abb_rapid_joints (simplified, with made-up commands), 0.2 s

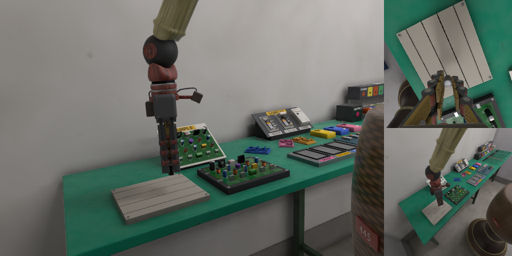R joints 26 24 37 85 0 33 -34, 550 -248 889, 0 0 -100, 14 -99 0, 15. Torso joints 287. Base. Camera 438 401 1111, 8 -98 -20, -100 -6 -7
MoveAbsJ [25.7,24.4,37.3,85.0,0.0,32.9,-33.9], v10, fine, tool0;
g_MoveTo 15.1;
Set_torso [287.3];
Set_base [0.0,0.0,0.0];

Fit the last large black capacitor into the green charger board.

MoveAbsJ [29.6,22.6,37.9,87.0,0.2,32.8,-15.8], v300, fine, tool0;
g_MoveTo 10.4;
Set_base [0.2,0.0,0.0];
